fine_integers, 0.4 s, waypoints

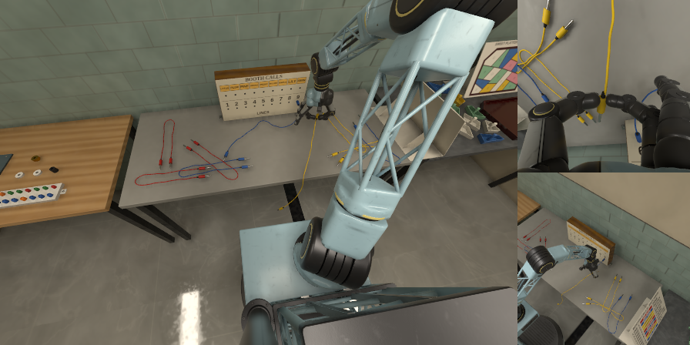R 678 -196 134, -1 -15 -99, 38 92 -14, 7, tips 0 -18 157, 30 94 177, 0 13 159, -30 95 176. Base. Camera 8 193 781, 52 -8 -85, -14 -99 0
67773,-19556,13429,5953,30522,-2339,723,0,-1774,15689,3034,9436,17662,0,1279,15915,-3034,9460,17575,0,0,0

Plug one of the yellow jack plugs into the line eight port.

76641,-13731,12445,645,30688,-4047,0,0,-690,15088,3034,9517,17643,0,-616,14809,-3034,9468,17568,-5,0,2
